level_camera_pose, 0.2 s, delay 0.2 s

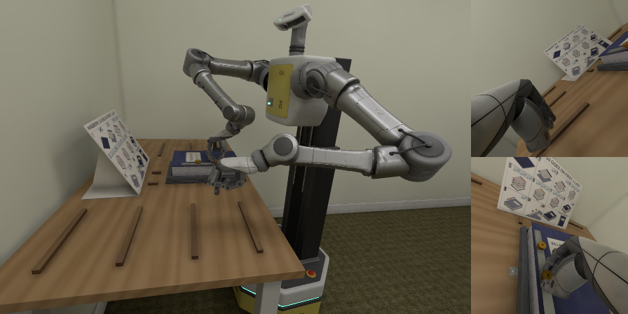R -65 335 971, 0 100 0, -92 0 39, 15, tips 16 34 134, 26 66 135, 7 66 134, -10 43 70. L -35 317 628, -38 93 2, 92 38 -6, 0, tips 22 -47 87, 19 -52 134, 6 -47 80, -11 -43 72. Base. Camera 1180, 2 31 95, 100 -6 0
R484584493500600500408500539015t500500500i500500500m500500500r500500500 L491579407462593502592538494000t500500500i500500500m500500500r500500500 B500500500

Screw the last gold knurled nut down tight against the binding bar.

R484584493500600500443500582000t504536484i497483494m500484493r500500496 Lm500501501
